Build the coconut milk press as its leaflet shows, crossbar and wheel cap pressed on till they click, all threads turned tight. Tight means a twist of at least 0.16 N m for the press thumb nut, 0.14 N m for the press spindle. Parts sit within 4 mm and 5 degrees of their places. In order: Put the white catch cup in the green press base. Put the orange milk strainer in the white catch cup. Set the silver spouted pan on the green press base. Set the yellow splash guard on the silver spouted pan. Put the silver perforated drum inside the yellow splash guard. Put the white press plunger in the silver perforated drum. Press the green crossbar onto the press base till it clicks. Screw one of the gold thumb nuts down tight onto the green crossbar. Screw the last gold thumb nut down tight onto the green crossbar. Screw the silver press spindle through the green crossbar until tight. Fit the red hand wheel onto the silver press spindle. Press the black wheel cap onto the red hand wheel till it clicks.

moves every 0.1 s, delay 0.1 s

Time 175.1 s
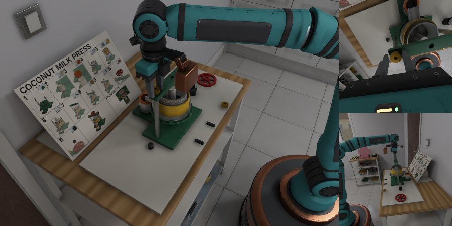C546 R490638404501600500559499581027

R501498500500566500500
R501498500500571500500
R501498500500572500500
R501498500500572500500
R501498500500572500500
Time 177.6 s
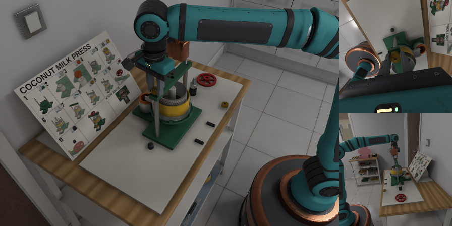C546 R490638404500600501429499571026

R502499500500560500500
R501499500500539500500
hold
R501499500500506500500
hold
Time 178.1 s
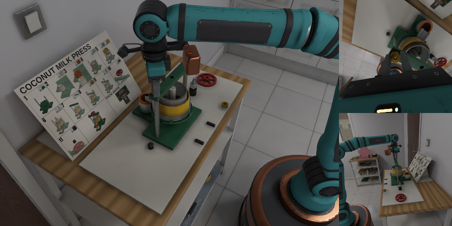C546 R490638404500600501485499599026

hold
R501498500500478500511
R501498500500456500500
R502498500500436500500
R502498500500430500500
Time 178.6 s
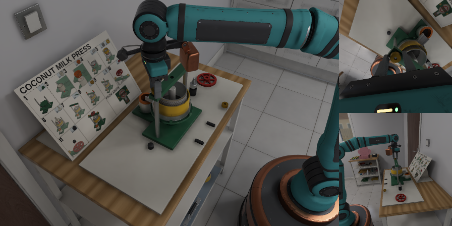C546 R490638404500600501460499592037

R502499500500428500500
R501499500500427500500
R501499500500427500500
R501498500500427500500
R501498500500428500500
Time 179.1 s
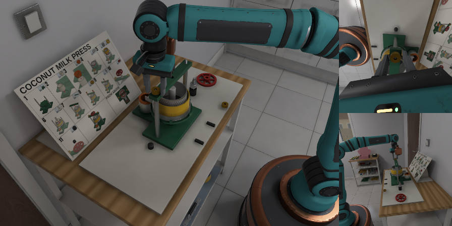C546 R490638404500600501401500517037

R501498500500428500500
R502499500500428500500
R502499500499427501500
R502499500499427501500
R502498500499427501500
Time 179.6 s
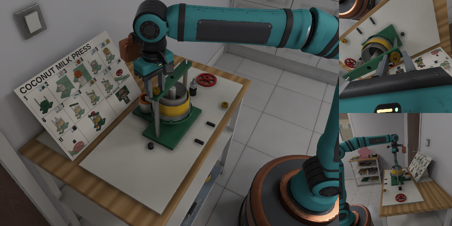C546 R490638404500600500432500426037

R501498500500428500500
R501498500500428500500
R501499500500428500500
R502499501500427500500
R502499501500427500500
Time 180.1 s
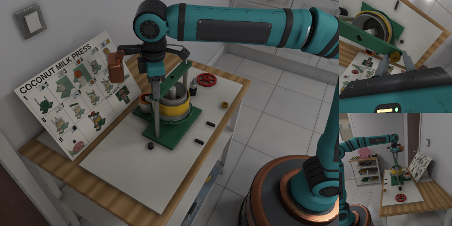C546 R490638404500600500525500403037

R502498501500431500500
R501498500499450500500
R501498500499472500500
hold
hold
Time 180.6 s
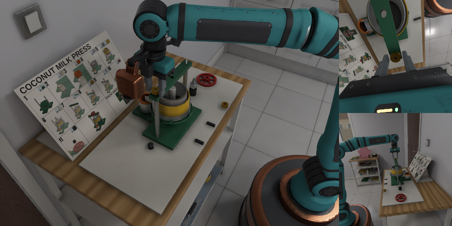C546 R490638404500600499584500445037

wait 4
R502499500
hold
hold
R502498500500500500463
hold
hold
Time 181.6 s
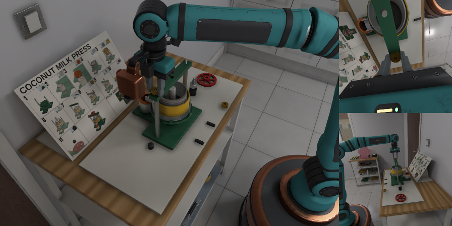C546 R490638404500600499584499446027

hold
R502498500500512500500
R502498500500533500500
R502498501500554500500
R502498501500566500500
R502498501500571500500
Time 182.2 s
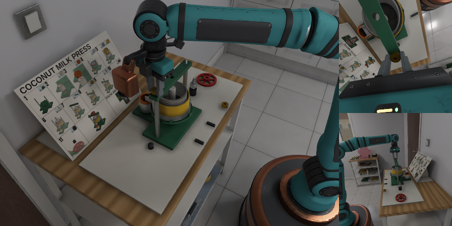C546 R490638404500600499567499426026

R502498501501572500500
R502498501501573500500
R502498501500573500500
R502498501500573500500
R502498501500573500500
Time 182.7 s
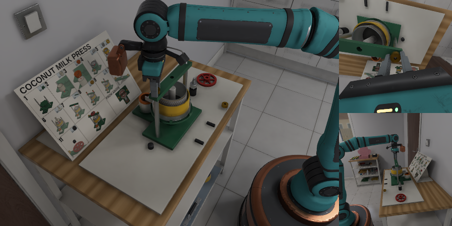C546 R490638404500600499475499403026

R503498500500573500500
R503498500500573500500
R503498500500573500500
R503498500500573499500
R503498500500572500500
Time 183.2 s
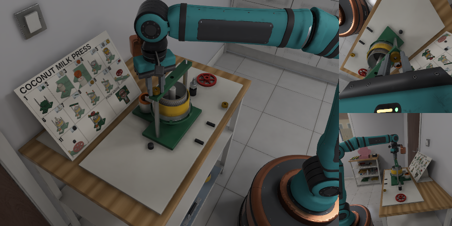C546 R490638404499600500405499469026

R503498500500557500500
R503498500500538500500
R503498500500520500500
R503498500500511500500
R503498500500506500500
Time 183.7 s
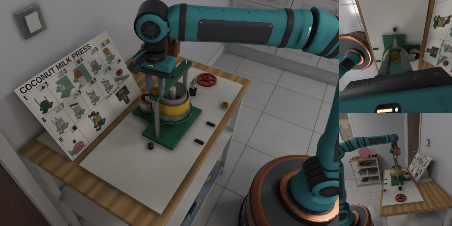C546 R490638404500600501408499540026

hold
hold
hold
R503498500500514500500
R503498500500527500500
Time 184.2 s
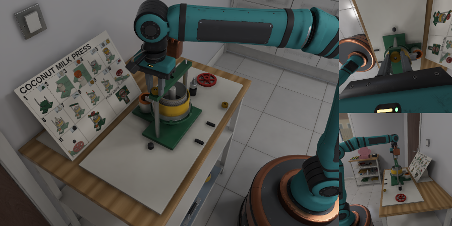C546 R490638404500600501411500545026

R503498500500530500500
R503498500500523500500
R502498500500514500500
R502498500500508500500
R502498500500505500500
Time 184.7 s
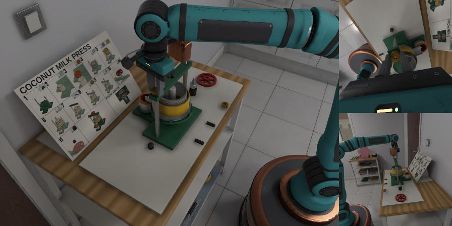C546 R491638404500600501428499569025

hold
hold
hold
R502498499500505500500
R502498499500509500500
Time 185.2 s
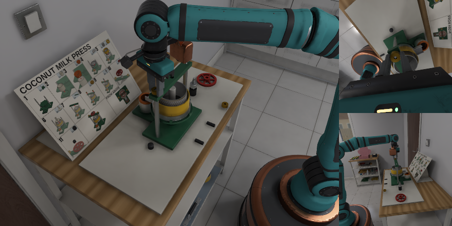C546 R491638404500600501431499573025

R502498499500512500500
R502498499500511500500
R502498500500510500500
R502498500500508500500
hold
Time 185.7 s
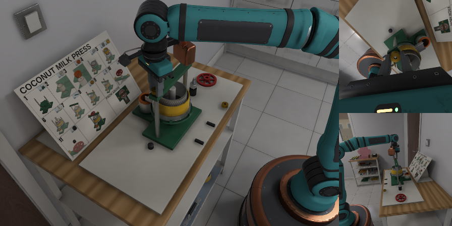C546 R491638404500600501442499581025

hold
hold
hold
R502498500499512500500
R502498499499521500500
R502498499500524500500
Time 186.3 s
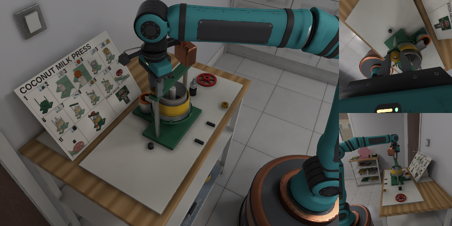C546 R491638404500600501448500585025

R502498500500519500500
R502498500500514500500
R502498500500511500500
hold
hold
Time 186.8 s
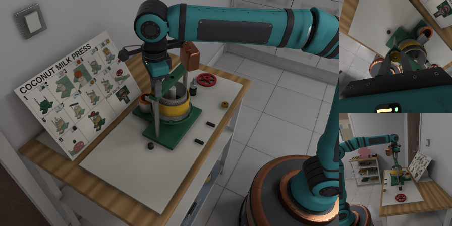C546 R491638404500600501467500594026

hold
hold
R501498500500502500522
hold
hold
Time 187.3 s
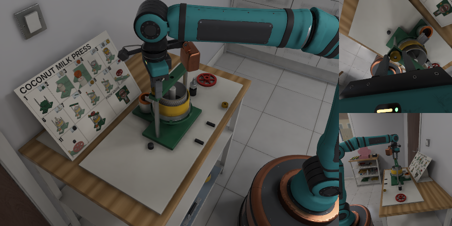C546 R491638404501600501469500595046

hold
R502495500
R502488500
R509482504500495500500
R521481512500486500500
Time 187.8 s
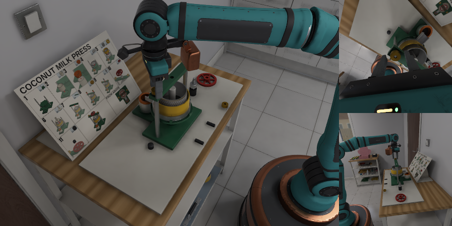C546 R491636404501600501470500595048

R536487522500475501500
R550495531499465501500
R557503535500460500500
R560507537500457500500
R561508537500456500500
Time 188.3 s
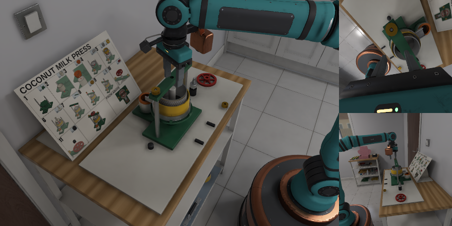C546 R506634414500600500436500577048

R562508537500456500500
R562508538501456500500
R562509538501456500500
R561509538501455500500
R562509537501455500500
